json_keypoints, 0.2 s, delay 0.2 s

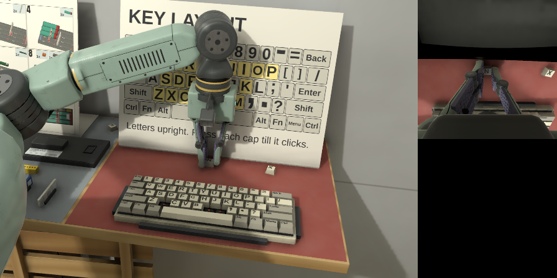R 617 -368 24, 4 -1 -100, -19 -98 0, 14. Camera -89 -306 474, 86 -7 -50, -6 -100 4
{"arm": {"points": [612.6, -367.2, 143.4, 620.4, -351.4, 23.5, 614.0, -384.8, 23.5]}}

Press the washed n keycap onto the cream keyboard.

{"arm": {"points": [602.4, -366.2, 179.9, 608.9, -357.3, 59.9, 605.1, -376.9, 60.0]}}
